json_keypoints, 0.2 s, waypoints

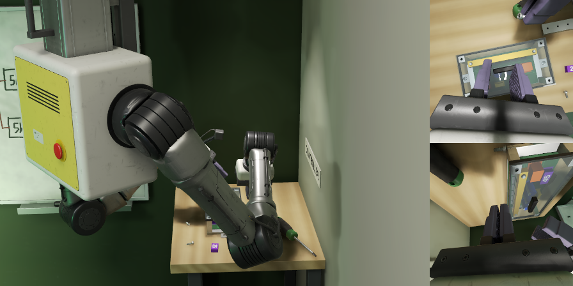R 485 22 111, 15 37 -92, -87 49 6, 2. L 457 131 119, 48 -51 -71, -81 -57 -14, 31. Base. Camera -624 -1296 884, 56 75 -34, 80 -61 -2
{"right": {"points": [467.4, -21.8, 220.8, 494.8, 16.7, 109.9, 475.5, 27.8, 111.2]}, "left": {"points": [399.2, 192.7, 203.9, 436.4, 116.7, 115.0, 477.9, 145.9, 122.2]}, "base": [0.0, 0.0, 0.000]}

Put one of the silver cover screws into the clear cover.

{"right": {"points": [454.6, -42.0, 216.4, 487.1, 12.5, 114.0, 468.0, 18.2, 113.0]}, "left": {"points": [404.1, 163.9, 215.2, 431.5, 87.3, 124.6, 469.3, 99.4, 135.1]}, "base": [-0.1, 0.0, 0.000]}
